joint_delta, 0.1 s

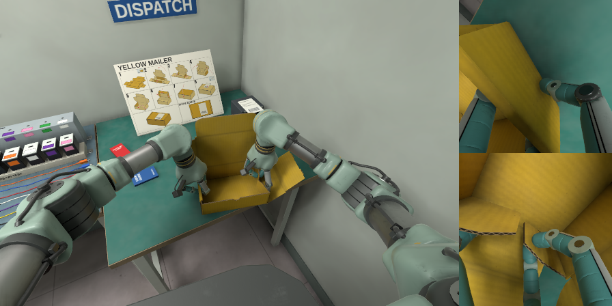R joints 47 36 -43 92 93 -125 79, 548 -274 844, 14 -2 -99, 99 1 14, 41, tips 0 -71 147, 7 0 141, -6 -4 140. L joints 70 0 -82 57 103 -91 -12, 559 -72 825, -2 -19 -98, 8 98 -19, 5, tips 0 14 145, 6 -7 141, -6 -7 142. Torso joints 391. Base. Head -18 44. Camera 104 -27 1430, 69 -22 -69, -31 -95 0

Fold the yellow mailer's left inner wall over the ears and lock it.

R510465522433471518365485t500500500i489499495m510504497 L502520481552485518611495t500485492i490510491m511510491 B500500500
